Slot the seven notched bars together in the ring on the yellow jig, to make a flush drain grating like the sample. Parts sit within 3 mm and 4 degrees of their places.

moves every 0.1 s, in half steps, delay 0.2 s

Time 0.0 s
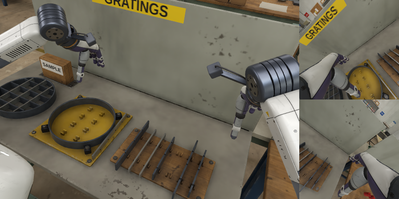C539 R567601356500600500545500589096t515488623i521606624m504606625r487607622l472604602e579600270 L458607414500600500455500411096t515512623i521394624m504394625r487393622l472396602e374599383

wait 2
Li501500500r500511501l500502501
Li502500500m501500500r500542494l502524507
Li502500500m502500500r502563467l506554496
Lr503549448l507560468
Lr502521458l504536455
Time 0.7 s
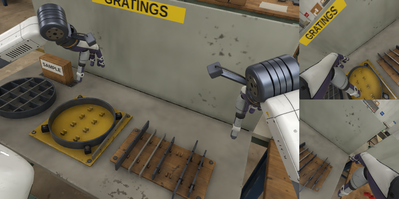C539 R567601356500600500545500589096t515488623i521606624m504606625r487607622l472604602e579600270 L458607414500600500455500411096t515512623i523395624m505394625r488440612l475426609e374599383

Ll501510466
Ll500499487
Lt500499500i500501500m500501500r500499495l501499494
L510506495500504500500t500488501i500515501m500512500r500499496
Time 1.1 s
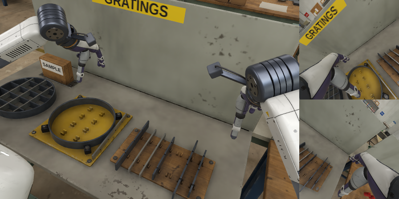C539 R567601356500600500545500589096t515488623i521606624m504606625r487607622l472604602e579600270 L458607414500600500455500411096t515512623i523394624m506394625r490461570l478462563e374599383

L525514488500512500500
L547526477500520500500t500486501i501512500m500512500
L566536468500528498500t500488500i501511500m500512500
L580542461500534498500t500487500i500512500m500512500
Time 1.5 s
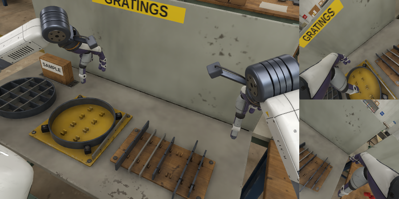C539 R567601356500600500545500589096t515488623i521606624m504606625r487607622l472604602e579600270 L462610412500600500449500414076t515499624i523410625m506406625r490460566l479461560e376601384

L586546459500538498500t500488500i500512500m500512500
L586546459500538498500t500489500i500512500m500512500e543516511
L588548459500540498500t500490500i500512500m500512500e549520511
L586546459502538498500t500491500i500511500m500512500e553524511
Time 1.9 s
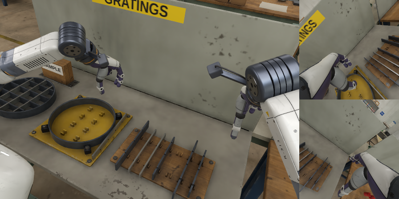C539 R567601356500600500545500589096t515488623i521606624m504606625r487607622l472604602e579600270 L479619404501600500429501430045t515484625i524425625m506422625r490460566l479461560e385605387

L588548459500538498500t500490500i500506500m500510500e559530510
L586546459500538498500t500492500i500504500m500505500e558526506
L586548459500538498500t500496500m500503500
L586548459502538496500t500498499i500502499m500502499
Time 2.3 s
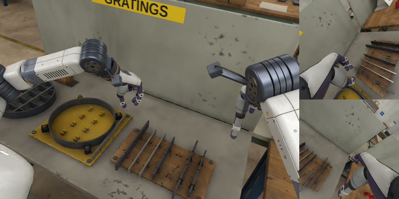C539 R567601356500600500545500589096t515488623i521606624m504606625r487607622l472604602e579600270 L497628395501600500412501452022t515472625i524436626m506435626r490460566l479461560e397609389

L588546457500540496500t500493498i499504499m500505498r500500498l500500499
L588546457500540498500t500499500i500499500m501500500r500499500l500499500
L588546459500538498500r500500501l500500501
L588548459502538498500i500498501m500498501r500500501l500500501e577526483
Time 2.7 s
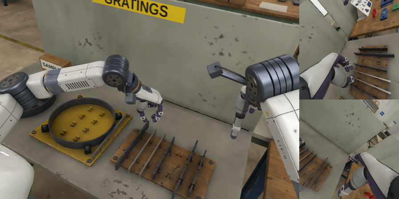C539 R567601356500600500545500589096t515488623i521606624m504606625r487607622l472604602e579600270 L515638387502600499402502478014t515467623i523439625m506439624r490460565l479461559e412616389

Re500500500 L586548459502538496500e577526479
L586548459500538498500e579528473
L586548459500538498500
L584552459500538498500
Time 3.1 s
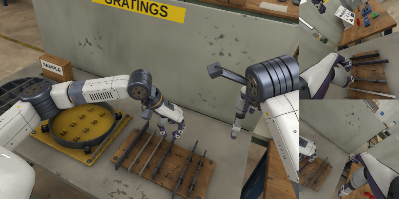C539 R567601356500600500545500589096t515488623i521606624m504606625r487607622l472604602e579600270 L533648379503600499400503505018t515470624i523437626m506437625r490460566l479461560e428621384

L584554459500538496500e585520455
L578560461500538498500e579504449
L568562468502536498500e571492448
L551556475502528498500e557496454
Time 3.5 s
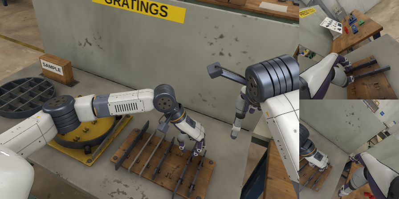C539 R567601356500600500545500589096t515488623i521606624m504606625r487607622l472604602e579600269 L550659371504600497405504532018t515470624i523437626m506437625r490460566l479461560e446625375

L531548486502518498500
L514530495
L504516500500502498500
hold
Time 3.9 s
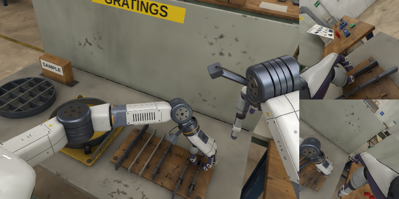C539 R567601356500600500545500589096t515488623i521606624m504606625r487607622l472604602e579600270 L557669367504600497411505545018t515470624i523437626m506437625r490460566l479461560e455626368

hold
hold
L502520500
L502540502
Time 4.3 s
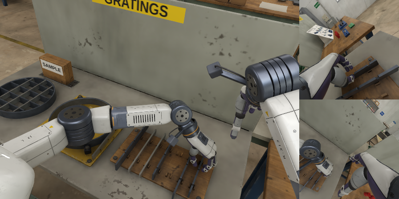C539 R567601356500600500545500589096t515488623i521606624m504606625r487607622l472604602e579600270 L557669367505600498411505545018t515470624i523437626m506437625r490460566l479461560e455627368

L502548500
L500538500t500495500i500506500m500505500
L500524498
L500510500t500495500i500507499m500505500
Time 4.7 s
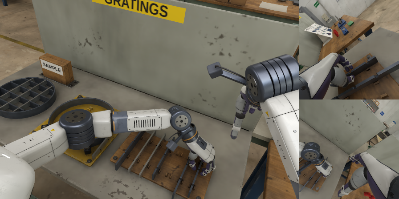C539 R567601356500600500545500589096t515488623i521606624m504606625r487607622l472604602e579600270 L558677367505600497411505545016t515469624i523438626m506438625r490460566l479461560e455631367

Lt500496500i500507499m500505500
Lt500496500i500506500m500505500
Lt500495500i500499500m500505500
Lt500499499i500502499m500501499
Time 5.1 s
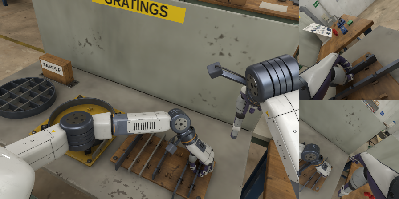C539 R567601356500600500545500589096t515488623i521606624m504606625r487607622l472604602e579600270 L558678367505600498411505545004t515464625i524445626m506444626r490460566l479461560e455632367

Lt501490496i499506497m500504497r500500498l500500499
L500502500t502482493i498511496m499508495r500500497l501500497
Lt502477491i497512496m499510495r500500497
Li497512495r500500497l501499497
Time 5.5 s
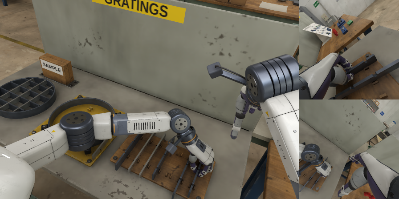C539 R567601356500600500545500589096t515488623i521606624m504606625r487607622l472604602e579600270 L558679367505600498411505545001t515462624i524446625m506446625r490460565l479461559e455632367

Lr500500497
L500490500r500500497l500500498
L500470500r500500497l500500498
L500442500
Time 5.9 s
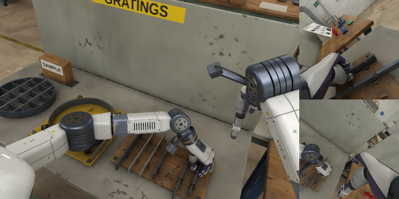C539 R567601356500600500545500589096t515488623i521606624m504606625r487607622l472604602e579600270 L558678367505600498411505545001t515462624i525447625m506446625r490460561l479460555e455632367

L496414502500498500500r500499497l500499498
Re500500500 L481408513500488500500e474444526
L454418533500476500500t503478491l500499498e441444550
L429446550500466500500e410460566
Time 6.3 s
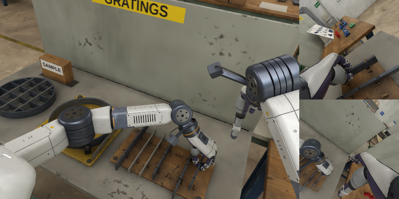C539 R567601356500600500545500589096t515488623i521606624m504606625r487607622l472604602e579600270 L557664368505600498409505542001t515462624i525447625m506446625r490459558l478459553e453624369

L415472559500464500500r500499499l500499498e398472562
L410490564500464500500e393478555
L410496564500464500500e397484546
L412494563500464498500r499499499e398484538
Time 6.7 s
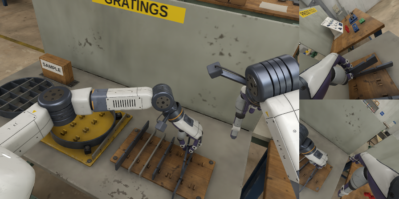C539 R567601356500600500545500589096t515488623i521606624m504606625r487607622l472604602e579601270 L540657379505600500402505519001t515462624i525447625m506446625r490458557l478458551e433618382

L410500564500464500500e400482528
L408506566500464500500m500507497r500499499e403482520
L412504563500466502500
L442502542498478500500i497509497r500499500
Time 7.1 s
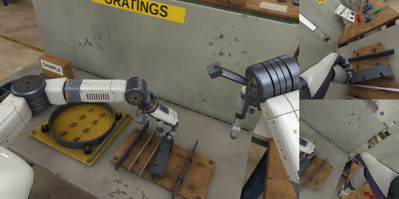C539 R567601356500600500545500589096t515488623i521606624m504606625r487607622l472604602e579601270 L522657392506600501400506493000t515455622i524450624m506450623r490458556l478458550e413614388

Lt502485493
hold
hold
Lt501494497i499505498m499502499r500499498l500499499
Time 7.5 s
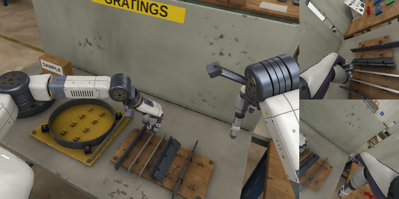C539 R567601356500600500545500589096t515488623i521606624m504606625r487607622l472604602e579601270 L515657398507600501402507483000t515455622i524450625m506450624r490457556l478458550e405614389

Lt500502501i500501500m500498501
L500500496500504498500t500503501i500499500m500497501r500500499
L505504488499514490500t500505501i501496501m500495502r500502502l501502502
L511508477497526484500t500509501i501491501m500492501r500504506l501503506
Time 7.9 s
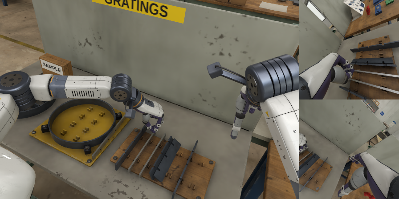C539 R567601356500600500545500589096t515488623i521606624m504606625r487607622l472604602e579601270 L515657397507600501401507484000t515458623i524449625m506448624r490456554l478457549e406614389

L512510473497532482500t500510501i500489501m500491501r500502507l501503506
L512510473497534480500i499493500r500501505l501502507
L512510473497532480500m501497500r500500503
L512510473497532480500t500501500r500500502l500500503
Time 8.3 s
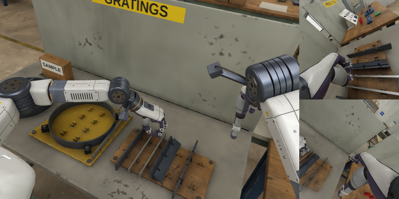C539 R567601356500600500545500589096t515488623i521606624m504606625r487607622l472604602e579601270 L518659392518598497402518504014t515468624i524439626m506439626r490459562l479461556e404622390

L514510473497532480500r500500502
L513514475495534480500r500500502
L507524486495534482500r500500502
L502532496497530482500
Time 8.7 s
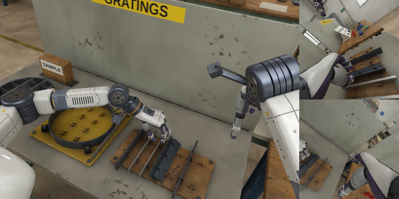C539 R567601356500600500545500589096t515488623i521606624m504606625r487607622l472604602e579601270 L521661386530595489409532526015t515468624i524438626m507438625r490460564l479461559e405633389

L500536500497524484500e508544492
L500530500497516490500e504532492
L500518500500508496500
hold
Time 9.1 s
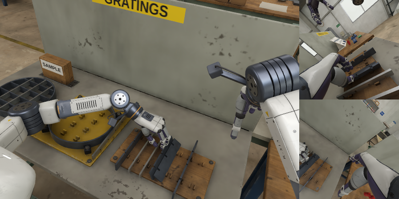C539 R567601356500600500545500589096t515488623i521606624m504606625r487607622l472604602e579601270 L521667386537591481418542540015t515468624i524438626m507438625r490460566l479461559e407643387

hold
L508518496500500498500
L513536491498500496500
L515544491
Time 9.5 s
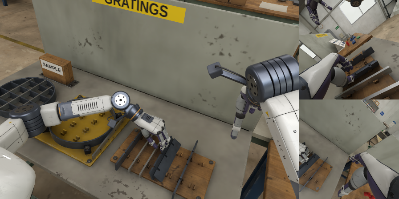C539 R567601356500600500545500589096t515488623i521606624m504606625r487607622l472604602e579601270 L522669385538591481419542541015t515468624i524438626m507438625r490460566l479461559e407645387

L514538495t500496501i500507500m500506500
L510524495
L504510498t500495500i500508499m500506500
Lt500493499i500507499m500506499
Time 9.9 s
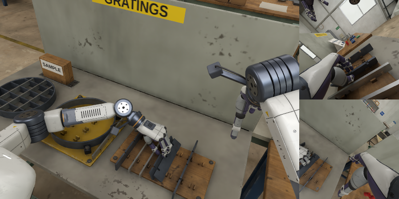C539 R567601356500600500545500589096t515488623i521606624m504606625r487607622l472604602e579601270 L525676384539590480420544541008t515466625i524443626m507442626r490460566l479461559e410650385

Li500502500m500506500
Li499503499m499503499
Lt501487495i498507497m499506496r500500498l500500498
Lt503479491i497511495m499510494r500500497l501500497
Lt503477490i497511495m499511493r500500497
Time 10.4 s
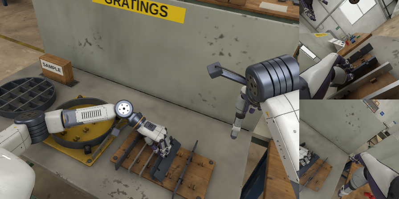C539 R567601356500600500545500589096t515488623i521606624m504606625r487607622l472604602e579601270 L525676384539590480420544541003t515463625i524446626m506445626r490460566l479461559e410650385

Lt503478491i497511495r500500497l501499497
Lr500500497
L500500500i497512495m499510495r500500497l500500498
L498494500r500500497l500500498
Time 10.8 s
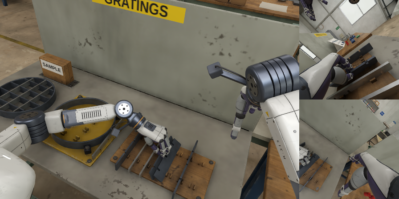C539 R567601356500600500545500589096t515488623i521606624m504606625r487607622l472604602e579601270 L525676384539590480420544541000t515461624i524446625m506446625r490460561l479460555e410650385

L492482502
L486462507t503479491r500499498l500499498
L479438511e481466511
L471426514500496500500e471458514
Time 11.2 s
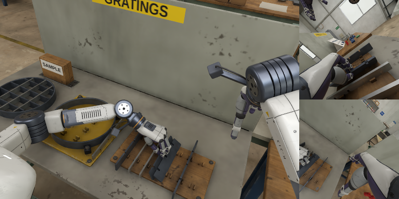C539 R567601356500600500545500589096t515488623i521606624m504606625r487607622l472604602e579601270 L524675384538590480419543541000t515461624i524447625m506446625r490460558l479460553e408649386

L467424518500488502500r499499499l500499499e461454514
L461432524498478504500e451454513
L452444533496470506500e436452510
L442462542496466508500r500499499e430452506
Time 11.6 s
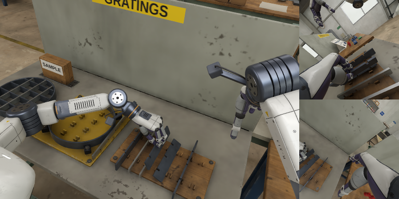C539 R567601356500600500545500589096t515488623i521606624m504606625r487607622l472604602e579601270 L518661387539590482417543536000t515461624i524447625m506446625r490458557l478459552e401640388

L439476546497464510500e428460500
L439488548497462510500e430466496
L441494548497462510500e436468494
L441496550497464510500e439466492
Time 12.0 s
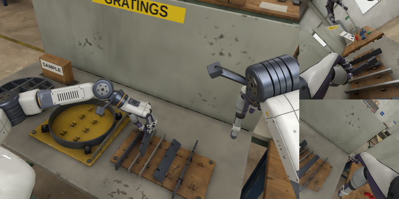C539 R567601356500600500545500589096t515488623i521606624m504606625r487607622l472604602e579600270 L506655396537592489408538513000t515461624i524447625m506446625r490458556l478458551e387631389

L439496550497464510500
L439496550497464510500
L439498550499462510500
L441496550499462510500
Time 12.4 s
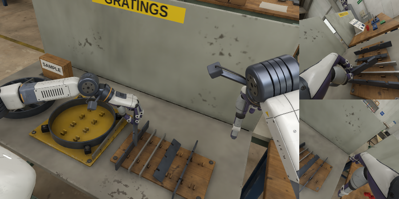C539 R567601356500600500545500589096t515488623i521606624m504606625r487607622l472604602e579601270 L494655406532595496406531488000t515461624i524447625m506446625r490458556l478458551e375625387

L439498552497462510500
L439498552497464510500
L439496552499464510500
L441496550499462510500e471482488
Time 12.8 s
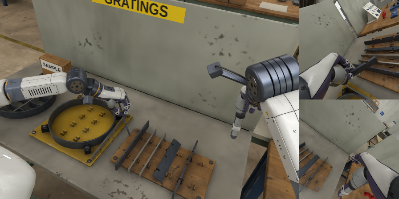C539 R567601356500600500545500589096t515488623i521606624m504606625r487607622l472604602e579601270 L481655417526597501410524463000t515461624i524447625m506446625r490458556l478458551e368622384

L441496550497462510500e477480489
L441496550497462510500e481484491
L439496552497462510500e486490493
L439500552497462510500e490490495
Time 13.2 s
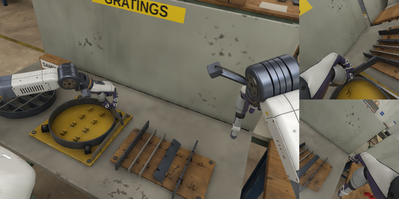C539 R567601356500600500545500589096t515488623i521606624m504606625r487607622l472604602e579601270 L469654428518598505422518440000t515461624i524447625m506446625r490458556l478458551e363619382

L441504550499464510500e494490496
L445512547499464510500e498490498
L451524543497464510500
L464534532496470508500
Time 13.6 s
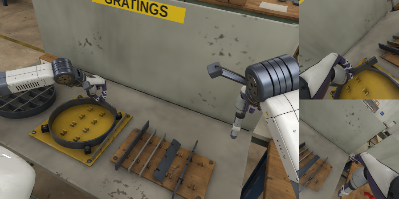C539 R567601356500600500545500589096t515488623i521606624m504606625r487607622l472604602e579601270 L456655438510599507439511421000t515461624i524447625m506446625r490458556l478458551e361617381

L479536517498480506500
L490528507500490504500
L498512500
hold
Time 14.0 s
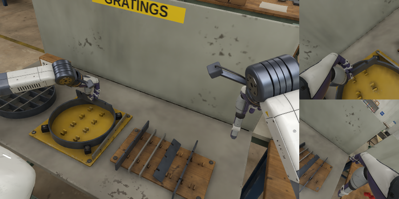C539 R567601356500600500545500589096t515488623i521606624m504606625r487607622l472604602e579601270 L449662444504600506454507411000t515461624i524447625m506446625r490458556l478458551e362618381

hold
hold
L500504500494498502500
L502510500490496505500
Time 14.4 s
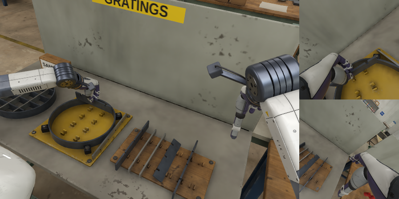C539 R567601356500600500545500589096t515488623i521606624m504606625r487607622l472604602e579601270 L449663444503600506455507411000t515461624i524447625m506446625r490458556l478458551e362619381

L502520500492498504500
L504530502
L504532506498500500500
L505530512
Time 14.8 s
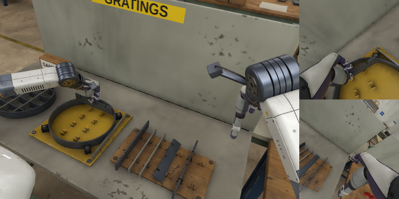C539 R567601356500600500545500589096t515488623i521606624m504606625r487607622l472604602e579601270 L449667444501600501456502410000t515461624i524447625m506446625r490458556l478458551e364620383

L505524510
L502522504
L500518500
L500516498
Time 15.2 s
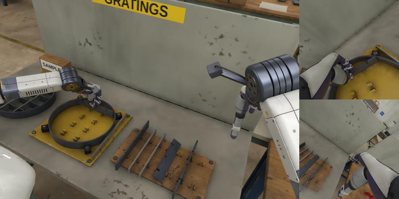C539 R567601356500600500545500589096t515488623i521606624m504606625r487607622l472604602e579601270 L450673446501600501456501410000t515461624i524447625m506446625r490458556l478458551e366622383

L500510498t502480492i497512495m499509496
hold
hold
Lt501490497i498507498m500505498
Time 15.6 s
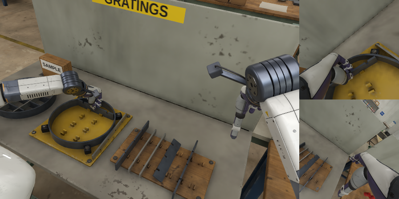C539 R567601356500600500545500589096t515488623i521606624m504606625r487607622l472604602e579601270 L450676446501600501456501410000t514461624i524447626m506446625r490458556l478458551e366623383

Lt501500500i500501500m501500500
Lt500502500i500498500m500498500
Lt500504500i500496500m500496500
Lt500508499i500490500m500492499r500501502l500501501
L500500500t500507500i500491499m500492500r500503503l500501504
Lt501504500i500495499m500495500r500501506l500501503
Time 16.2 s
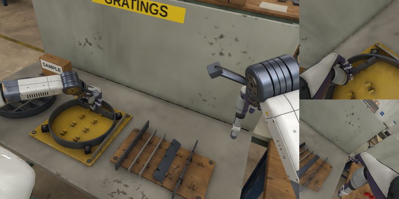C539 R567601356500600500545500589096t515488623i521606624m504606625r487607622l472604602e579601270 L450676445501600501456501410007t514465624i524443626m507443625r490458556l478458551e366623383

L500494500r500501504l501501505
L500476500
L504454498500504500500r500500502l501501504
L519436485502518500500r500500502l500500502e502474500
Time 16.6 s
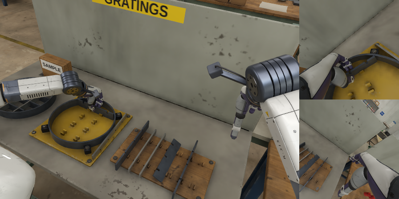C539 R567601356500600500545500589096t515488623i521606624m504606625r487607622l472604602e579601270 L450675445501600501456501410019t515470624i524436625m507436625r490460562l479460556e366622383

L540432470502530498500r500500502e508470502
L565450450500536498500r500500502l500500501
L580474437500540500500r500500502
L588490433500540500500
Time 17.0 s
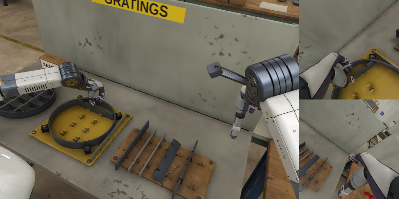C539 R567601356500600500545500589096t515488623i521606624m504606625r487607622l472604602e579601270 L456663441502600502444503417019t515470624i524436625m507436625r490460564l478461559e367618384

L590498432500540498500
L592500430500540498500e553496515
L590500430500540498500
L590500430500540498500
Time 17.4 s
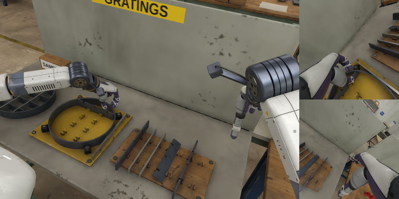C539 R567601356500600500545500589096t515488623i521606624m504606625r487607622l472604602e579601270 L474661428503600501423503436019t515470624i524436625m507436625r490460566l479461560e376618387

L590500430500540498500
L592500430500542498500
L590500430500540500500e570502506
L590500430500540500500e578500503
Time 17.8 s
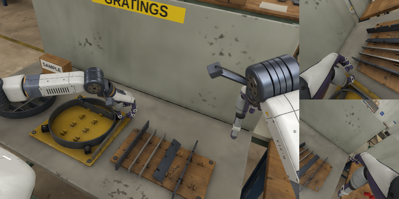C539 R567601356500600500545500589096t515488623i521606624m504606625r487607622l472604602e579601270 L492661414503600500408503460019t515470624i524436625m507436625r490460566l479461560e389619389

L590500430500540498500e580504499
L590500430500540498500
L590502432500540498500
L590500432500540498500
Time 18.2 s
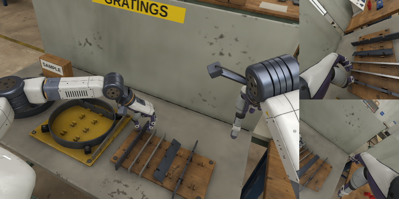C539 R567601356500600500545500589096t515488623i521606624m504606625r487607622l472604602e579601270 L511661399504600499401504488019t515470624i524436625m507436625r490460566l479461560e406620389

L588500431500540498500
L590500428502540498500e600510472
L590504430502540498500e602508464
L582516437500538498500e598512458
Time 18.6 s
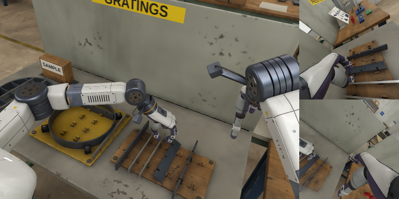C539 R567601356500600500545500589096t515488623i521606624m504606625r487607622l472604602e579601270 L529661386504600498402504517019t515470624i524436625m507436625r490460566l479461560e426623385

L571532446500534498500
L548536465500524498500e556518467
L525536482500514498500e533506482
L506524496502506500500
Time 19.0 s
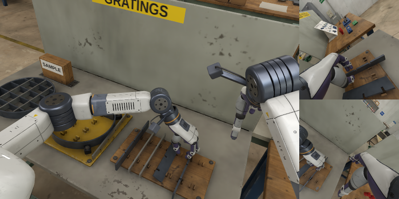C539 R567601356500600500545500589096t515488623i521606624m504606625r487607622l472604602e579600270 L546665373505600497409505541019t515470624i524436625m507436625r490460566l479461560e443626377

hold
hold
hold
L500504500
